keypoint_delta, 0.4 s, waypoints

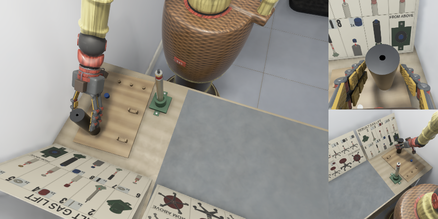R -298 637 239, -27 72 -63, -92 0 39, 74. Camera 752, -1 92 40, 100 1 0

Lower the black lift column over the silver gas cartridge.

R500501501458499517544500481
